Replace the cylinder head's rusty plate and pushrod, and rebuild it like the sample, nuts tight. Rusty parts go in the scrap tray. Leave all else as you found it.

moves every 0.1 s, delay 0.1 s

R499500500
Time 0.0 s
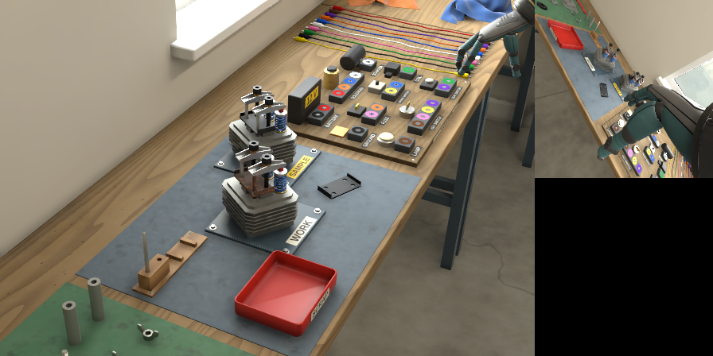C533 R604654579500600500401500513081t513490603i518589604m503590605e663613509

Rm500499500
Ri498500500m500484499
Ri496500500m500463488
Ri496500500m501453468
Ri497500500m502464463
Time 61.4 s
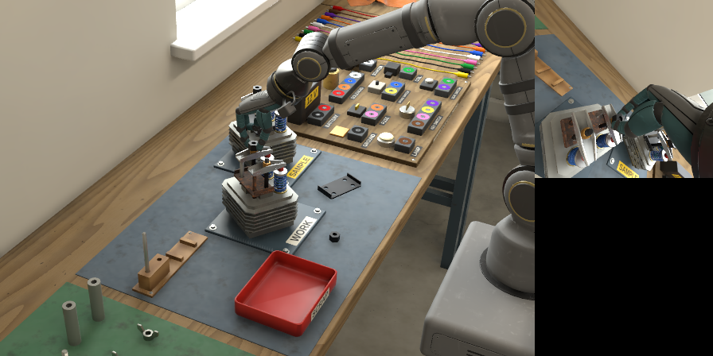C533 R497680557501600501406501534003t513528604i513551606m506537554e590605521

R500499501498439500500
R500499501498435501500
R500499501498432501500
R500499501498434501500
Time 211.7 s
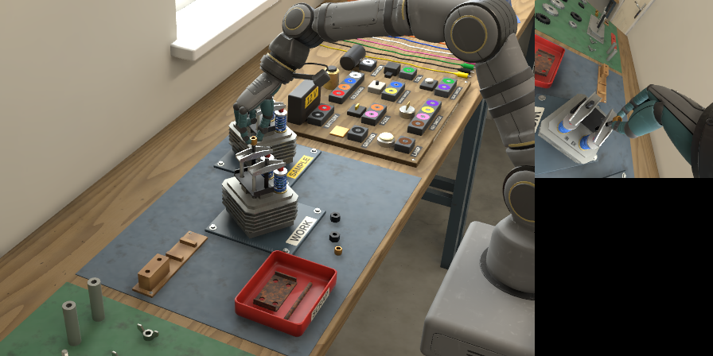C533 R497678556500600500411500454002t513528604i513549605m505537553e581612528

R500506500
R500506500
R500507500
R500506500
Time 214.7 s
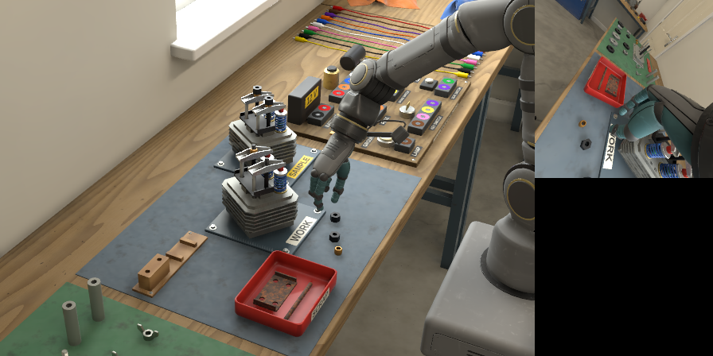C533 R532698529500600500427500432012t512522605i513557606m506536562e596601514

R509531495500498500500
R503518498
R501509499
R500503500
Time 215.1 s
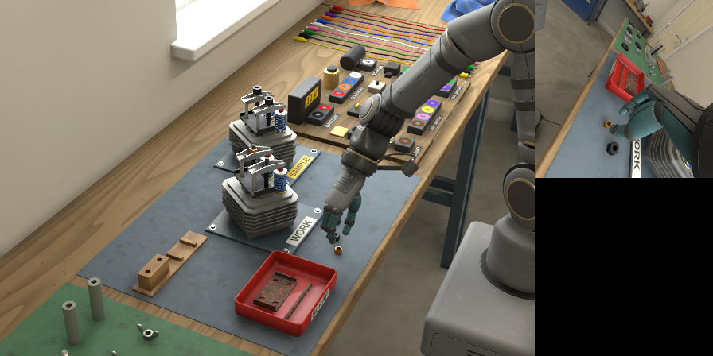C533 R535709526500600500429500430012t512522605i513557606m506537562e594603518

hold
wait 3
R500506501
R500512502
R500516502
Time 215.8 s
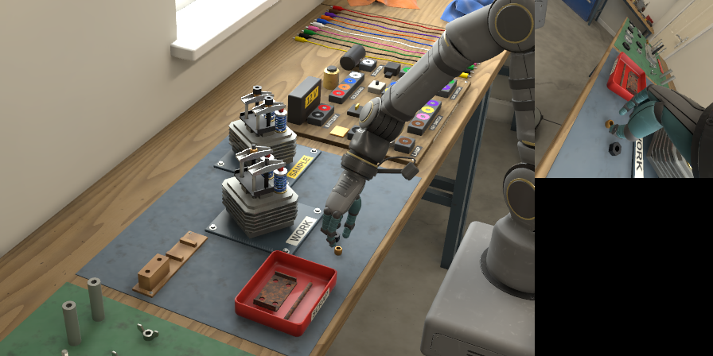C533 R535710526500600500429500430012t512522605i513557606m506537562e593604519

R500516501
R500511500
hold
hold
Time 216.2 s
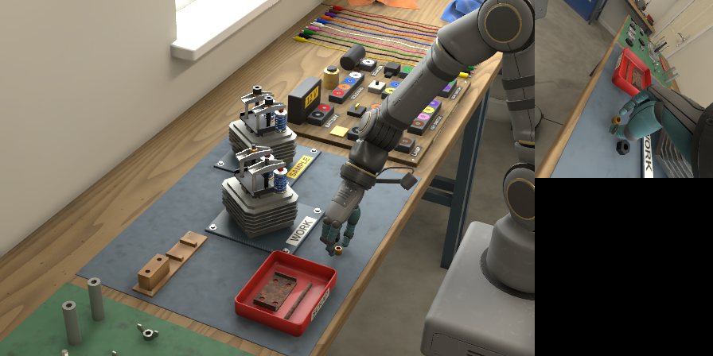C533 R535715527500600500429500430012t512522605i513557606m506537562e591605523

hold
Rt500503500i500496500
Rt500505500i500494500
Rt500505500i500493500
Rt500505500i501493500
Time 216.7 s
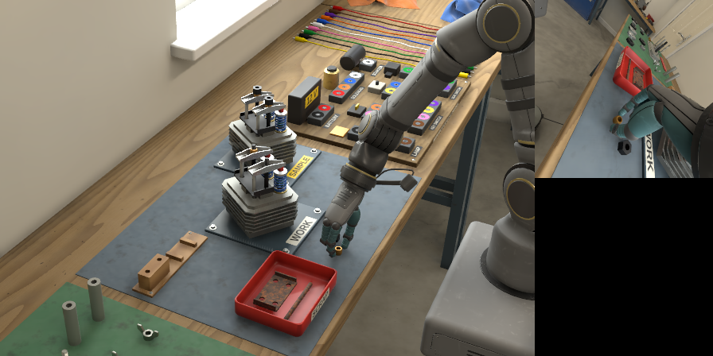C533 R535715527500600500429500430007t513525605i513553606m506537562e591605523

Rt500505500i501493500
Rt500501499i500496499
Rt501505498i501494497
Rt501509497i502491496m500500497
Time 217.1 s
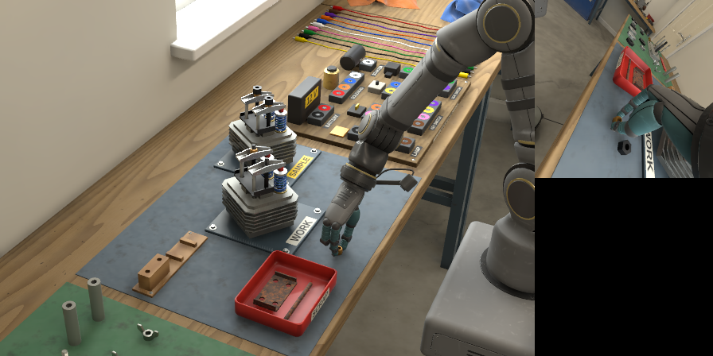C533 R535715527500600500429500430004t513527605i513549606m506537562e591605522

R500499501t501511497i502491497
R499493501t501510497
R499484501i501491497m500500497
R495469503500501500500
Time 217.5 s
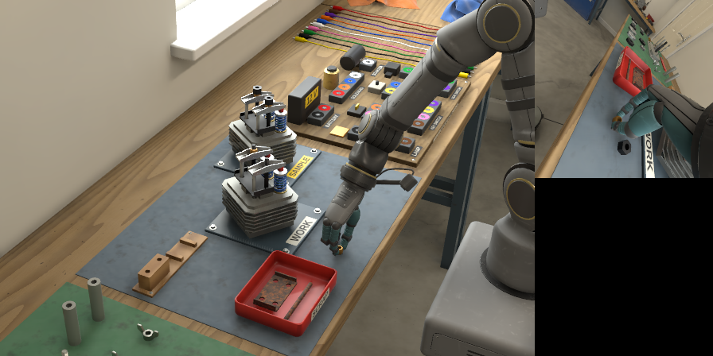C533 R535714527500600500429500430002t513528604i514549606m506537559e592605521

R490457506500503500500m500500497
R481449511500505500500
R474448515500507500500m500500497
R467449519499508500500
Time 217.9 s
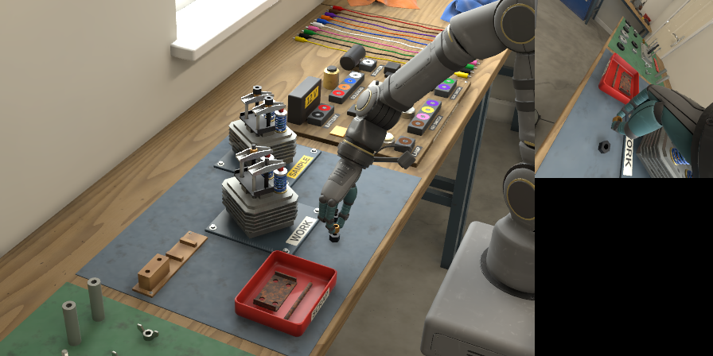C533 R531700529500600500426500433002t513528604i513549606m506537556e596601513

R463452521499510500500
R459456523500511500500m500501498
R457461524500512500500
R456467524500511500500
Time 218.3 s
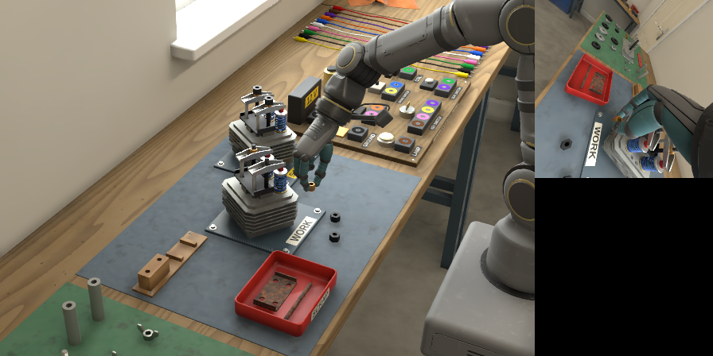C533 R518683537500600500419500442002t513528604i513549606m506538554e594602514

R459474523500511501500
R468485518500508501500
R478495512500506501500
R488501506
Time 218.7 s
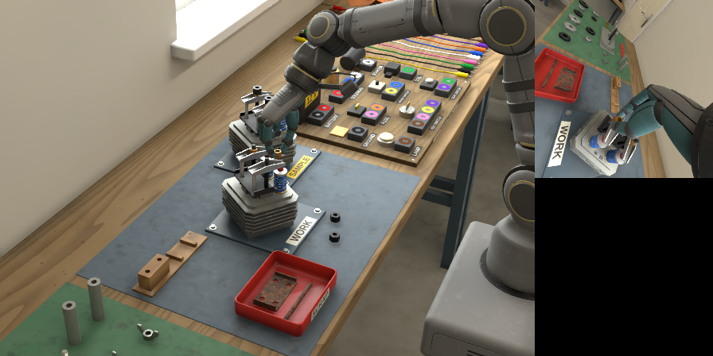C533 R505675544500600500412500452003t513528604i513549606m506538553e589605519

R495502504
R499501502
R500500501
hold
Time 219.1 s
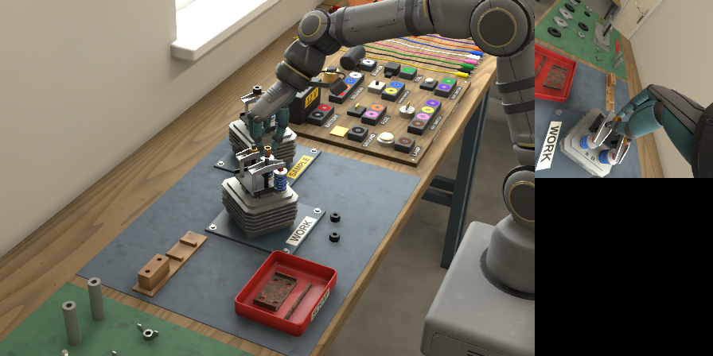C533 R503675545500600500411500453003t513528604i513549606m506538553e588606520

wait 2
R500501500
R499502500
R498504500
R498505500
R499506501
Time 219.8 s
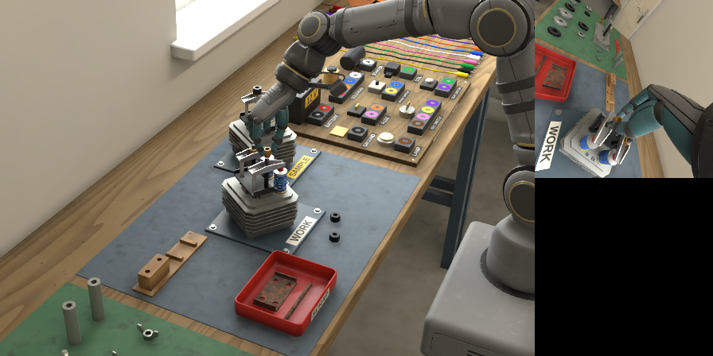C533 R503676545500600500411500453003t513528604i513549606m506538553e587606520

R500506501
R500506501
R500506500
R500506500
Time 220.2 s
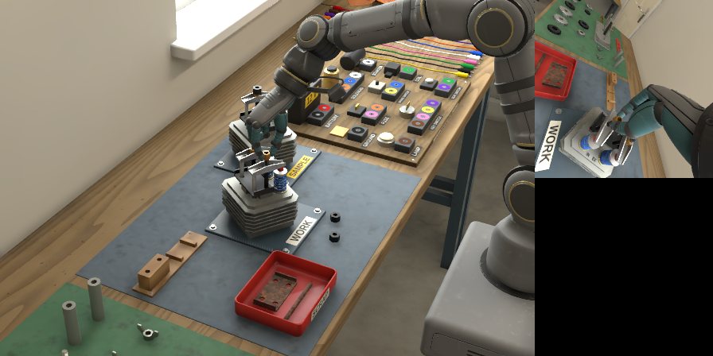C533 R502678545500600500411500453003t513528604i513549606m506538553e587606521

R500506500
R500506500
R500507500
R500507500
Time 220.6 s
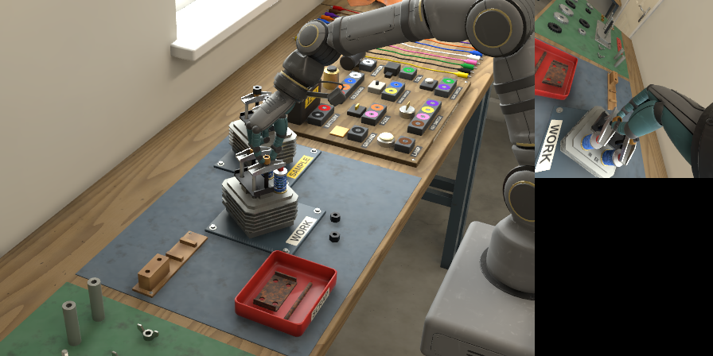C533 R502681545500600500412500453003t513528604i513548605m506538553e586607522

R500506501
R500505501
hold
hold
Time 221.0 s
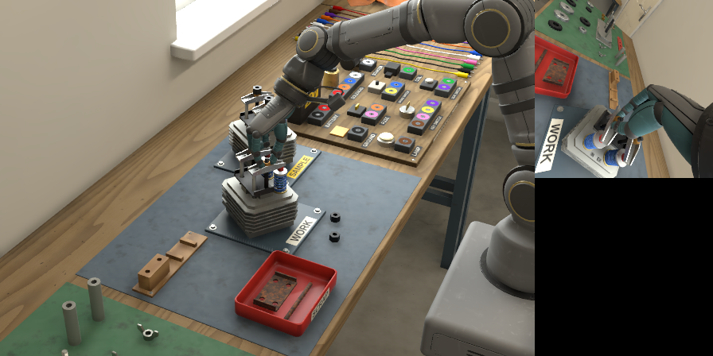C533 R502683545500600500411500453003t513528604i513548605m506538553e586607522

hold
R500500500t501504499i501495499
R500499500t500499500i500499500
R500498500i500501500
R500496501t500499500i500502500
R500489501t500498500i500502500
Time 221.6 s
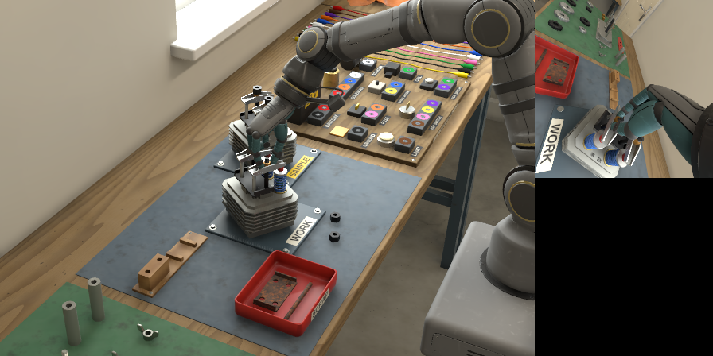C533 R502682545500600500412500453006t513526604i513550606m506538553e586607522

R501481501t500497500i499503500
R507476502500496500500t500493500i499508499m500499503
R516477504500490500500t500495500
R532490508500479500500i500506500m500499506
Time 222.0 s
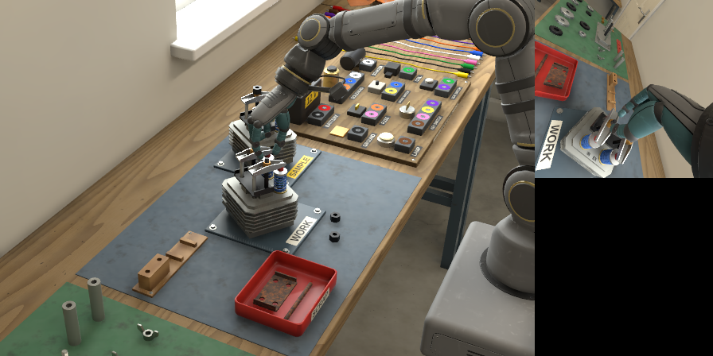C533 R505675546500600500414500450013t513521604i513556605m506537555e588606520

R546506511500471500500
R553524513500466500500m500500505
R554537512500466499500m499500504
R548548511500469499500m500500502
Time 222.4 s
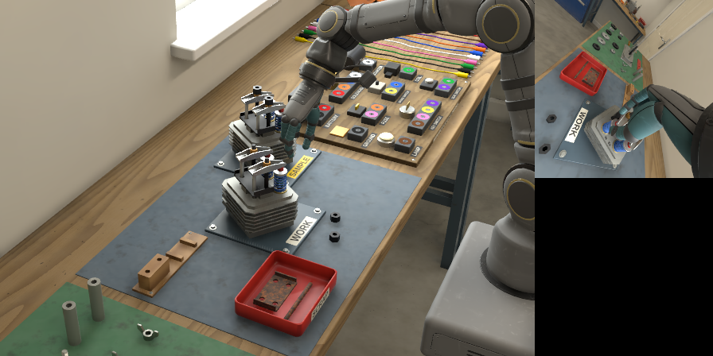C533 R521681549499600500437500422016t513520604i513559606m506536561e591606524

R542554509500473499500m500500502
R532558507500479499500m500500501
R523557505500485499500
R514547503500492500500
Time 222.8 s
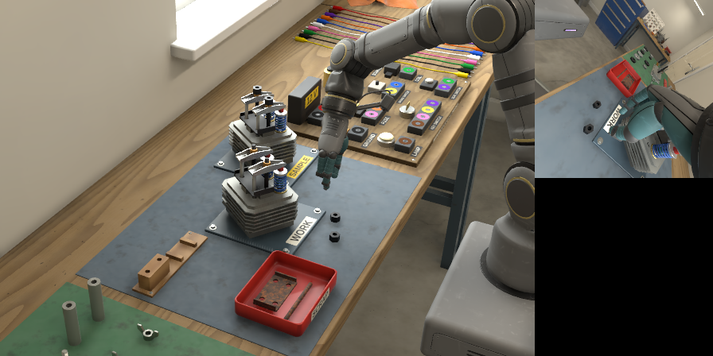C533 R534700551500600500461500408016t512519604i513559606m505536562e589611532

R507533502500496500500
R503518501
R500509500
hold
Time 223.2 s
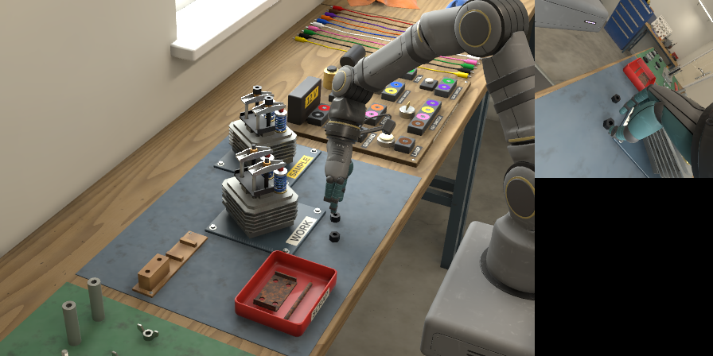C533 R536709552500600500465500407016t512519604i513559606m505536562e587614536

hold
R500500500
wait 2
R500505500
R500511500
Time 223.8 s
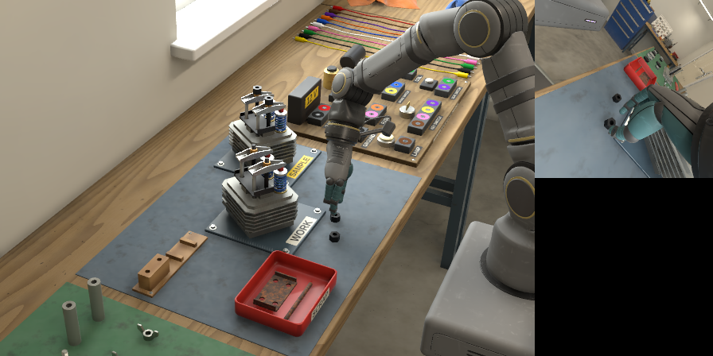C533 R536710552500600500464500407016t512519604i513559606m505536562e587614536

R500516500
R500516500
R500511500
hold
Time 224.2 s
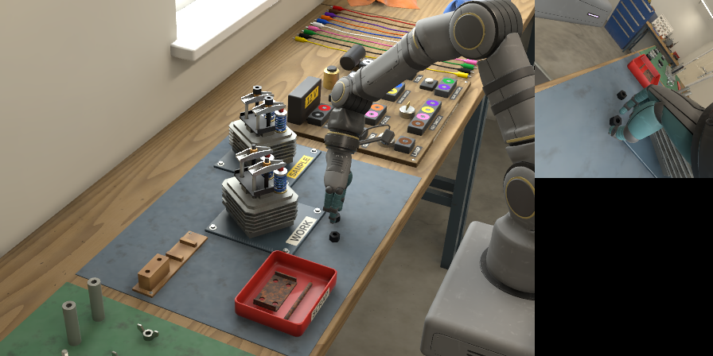C533 R536715552500600500464500407016t512519604i513559606m505536562e585616538

hold
hold
Rt500502500i500496500
Rt500505500i500494500
Ri500494500
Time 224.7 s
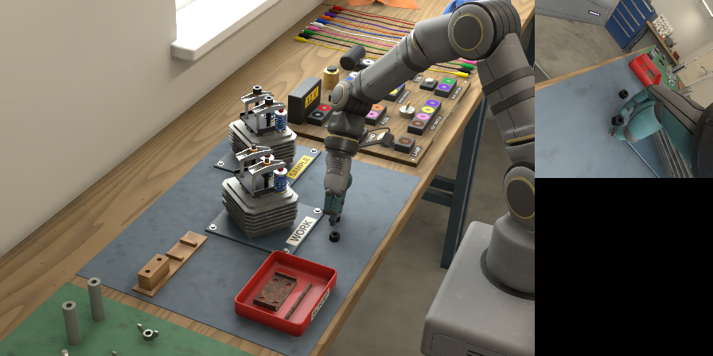C533 R536716552500600500464500407013t513521604i513556606m505536562e585617538

Rt500504500i500494500
Rt500504500i500494500
Ri501493500
Rt500502500i501496499
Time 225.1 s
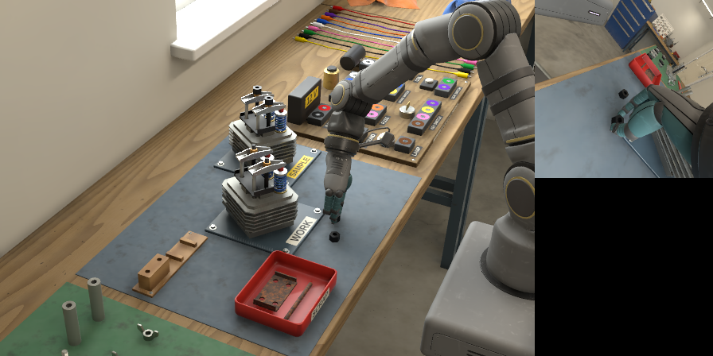C533 R536715552500600500464500407007t513524605i513551606m505536562e585617538

Rt501508498i502491497m500500498
Rt501514495i502487494m500500497
Rt502516495i502486494
R499499500t501517495i502485494m500500497
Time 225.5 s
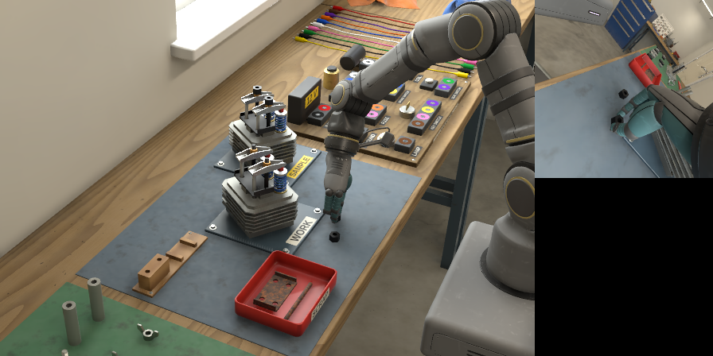C533 R536716552500600500464500407005t513525604i513550605m505537560e585617538

R499492501t502516495
R499482501m500500497
R497466501
R492454501
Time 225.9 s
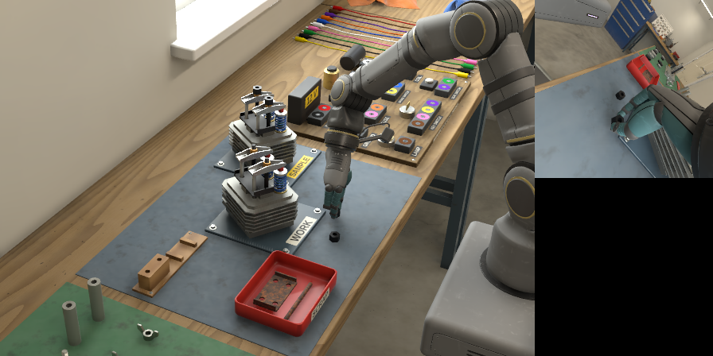C533 R535710552500600500464500407005t513526604i513550605m505537557e587615536

R483444502m500500497
R475442502
R466444503
R458449504
